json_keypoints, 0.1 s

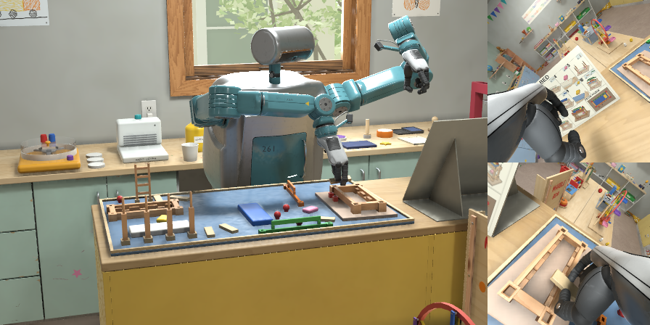R 530 12 66, -20 18 -96, 95 -22 -23, 7, tips 18 31 107, 18 62 108, 6 44 63. L 447 327 288, 0 0 -100, -100 0 0, 17, tips 17 -24 106, 17 -70 107, 6 -44 75. Base. Camera 2159 -974 591, -89 38 -24, 39 92 -1
{"right": {"points": [553.1, -9.6, 181.8, 516.9, 15.3, 69.3, 542.4, 9.5, 63.0], "thumb": [18.0, 31.0, 106.5], "index": [17.8, 61.6, 108.2], "middle": [6.3, 44.0, 62.8]}, "left": {"points": [446.8, 326.7, 407.8, 428.0, 326.8, 287.8, 465.5, 326.8, 287.8], "thumb": [17.4, -24.3, 106.2], "index": [17.1, -70.0, 107.5], "middle": [6.2, -43.6, 74.6]}, "base": [0.0, 0.0, 0.000]}

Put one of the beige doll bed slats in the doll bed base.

{"right": {"points": [558.2, 19.9, 172.1, 522.9, 45.0, 59.8, 542.0, 41.6, 54.8], "thumb": [18.4, 37.5, 103.1], "index": [19.1, 53.6, 104.6], "middle": [6.3, 44.0, 62.7]}, "left": {"points": [446.6, 326.7, 407.7, 427.8, 326.7, 287.7, 465.5, 326.7, 287.7], "thumb": [17.4, -24.1, 106.3], "index": [16.9, -70.4, 107.6], "middle": [6.2, -43.6, 74.2]}, "base": [-0.1, -0.1, 0.000]}
